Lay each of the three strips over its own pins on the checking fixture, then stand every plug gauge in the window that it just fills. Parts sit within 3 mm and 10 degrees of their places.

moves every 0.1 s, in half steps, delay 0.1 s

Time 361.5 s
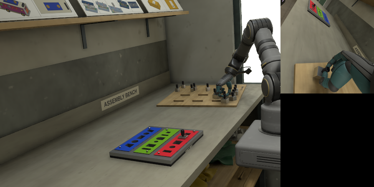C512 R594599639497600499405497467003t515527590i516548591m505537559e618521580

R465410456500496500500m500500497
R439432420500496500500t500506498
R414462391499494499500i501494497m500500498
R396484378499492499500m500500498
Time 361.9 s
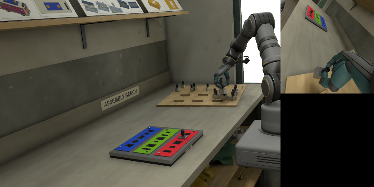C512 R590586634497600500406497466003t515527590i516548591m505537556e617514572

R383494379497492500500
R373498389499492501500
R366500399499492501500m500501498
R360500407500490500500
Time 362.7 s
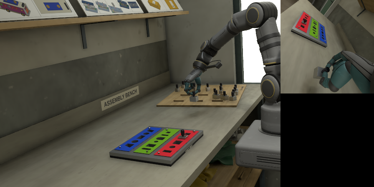C512 R549584599498600499409498458003t514527590i516548591m505538552e610506553

R379498383
R387498375501494501500
R396498367501494501500
R406498360501494501500
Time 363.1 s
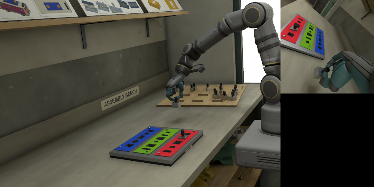C512 R528584580498600499411498455003t514527590i516548591m505538552e606506551

R416498353499494501500
R428498347499494501500
R443498343499492501500
R462498340499492501500t502506497
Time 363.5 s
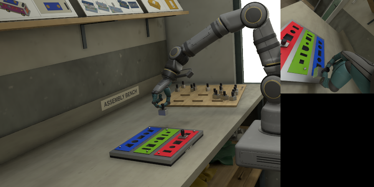C512 R514584557498600499413498452003t514527590i516548591m505538552e603506547

R470498337499492501500
R469498338499492501500
R461510357
R457534386500494500500
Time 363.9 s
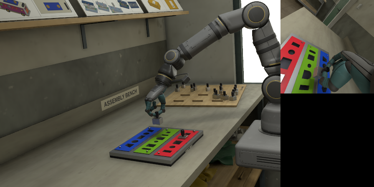C512 R508584530498600499415498448003t515527590i516548591m505538552e600506543

R462554426
R477560461
R487550487
R499532499
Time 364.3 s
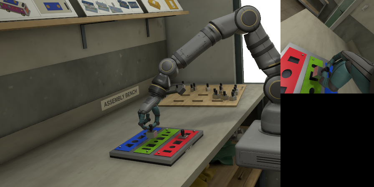C512 R501591515499600499416498446003t516527590i516548591m505538552e592510543

R500516503
hold
hold
hold
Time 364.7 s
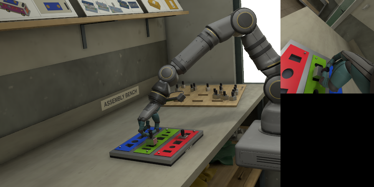C512 R501596514498600499416498445003t516527590i516548591m505538552e589511544

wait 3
R501498504
hold
hold
R501498501
hold
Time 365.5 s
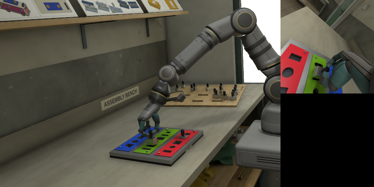C512 R501596515498600499416498446003t516527590i516548591m505538552e589511544

hold
R500498503500498503500
R497500506500496506500
R496502510500494506500
R497504508500496506500
R497504506
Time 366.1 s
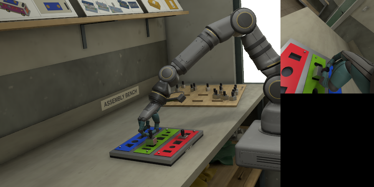C512 R501596515497600499417496445003t516527590i516548591m505538552e589511545

R500504503
R500504503
R501506501
R501506501
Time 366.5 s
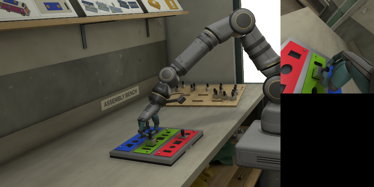C512 R500597516495600499418495443003t516527590i516548591m505538552e589511546

R500508500
R501510501
R501510501
R501512501
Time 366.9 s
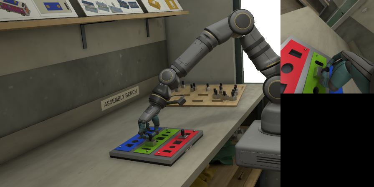C512 R500598516495600499418495443003t516527590i516548591m505538552e588512546

R499512501
R499512501
hold
R501502501
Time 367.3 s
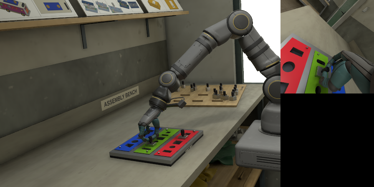C512 R500601516495600499418495443003t516527590i516548591m505538552e587513547

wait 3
Rt500506498
Rt500503499i500497499
Rt500499500i500500501
Ri500501500
Rt500498500i500502500
Rt500498500i500502499
Rt500496501i500503500
Rt499495501i499507500m500499504
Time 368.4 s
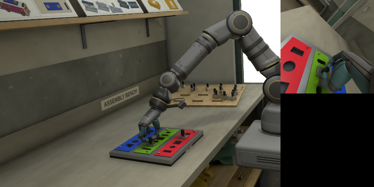C512 R500601516495600499418495443006t515525590i516549592m505538552e587513547

Rt499498500m500499505
Ri499505500
Rm500500505
R501486501m500500505
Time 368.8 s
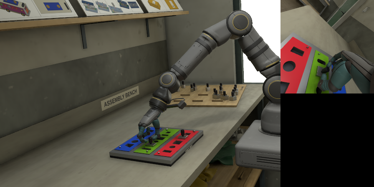C512 R500601516495600499418495443013t515521591i515556592m505537557e587513547

R501464501
R514450520500502500500m500500503
R532446550500504500500
R544460591499508499500
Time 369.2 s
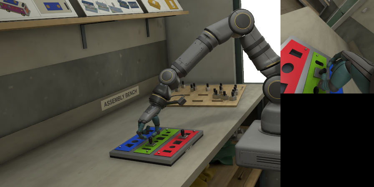C512 R501597516495600499418495444013t514522591i515557592m505537562e589511546

R542478627499510499500
R533492652499512499500
R526498664500512497500
R533500666500512497500
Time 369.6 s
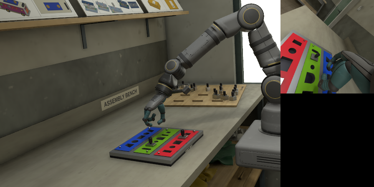C512 R507592533495600498415495448013t514522590i515557592m505537562e598508548

R544500663500512497500
R560502659500512500500
R574500654500510500500
R585500649500510500500
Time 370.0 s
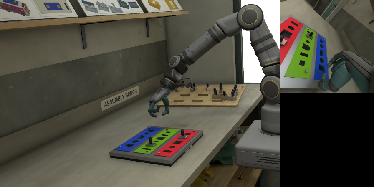C512 R513592560496600499411495454013t514522590i515557592m505537562e602508553

R597500643500510497500
R605500635500510497500
R614502626500510497500
R624502617500510500500
